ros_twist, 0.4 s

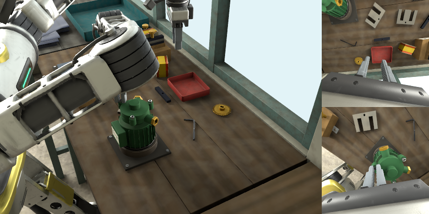R 289 137 158, 0 -1 -100, 96 -27 0, 8. L 474 321 216, 0 0 -100, 0 100 0, 34. Base. Camera 326 -605 679, 8 79 -60, 99 -12 -3

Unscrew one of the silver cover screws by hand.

right_twist: {linear: {x: 0.000, y: 0.000, z: 0.000}, angular: {x: 0.01, y: 0.01, z: 2.21}}
right_gripper: {position: 0.000}
left_twist: {linear: {x: 0.000, y: 0.000, z: 0.000}, angular: {x: 0.00, y: 0.00, z: 0.00}}
left_gripper: {position: 0.034}
cmd_vel: {linear: {x: 0.000, y: 0.000}, angular: {z: 0.000}}
